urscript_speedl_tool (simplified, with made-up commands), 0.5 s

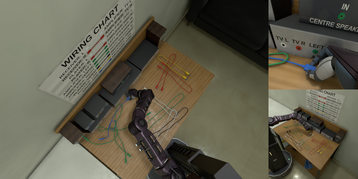R -46 1227 241, -38 86 -33, -66 0 75, 4, tips 13 28 104, 13 52 106, 5 37 58, -8 34 52, -17 33 47. Base. Camera 1240, 0 97 24, 100 0 0

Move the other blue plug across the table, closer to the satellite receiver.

speedl(in_tool([0.025, 0.000, -0.042, 0.00, 0.00, 0.00]), a=5)
rq_move(255)
set_thumb([-0.002, -0.013, 0.006])
set_index([-0.002, 0.014, 0.006])
set_middle([0.000, 0.000, -0.006])
set_ring([0.000, 0.002, -0.003])
set_little([-0.001, 0.002, -0.004])
set_base([0.000, 0.000, 0.000])
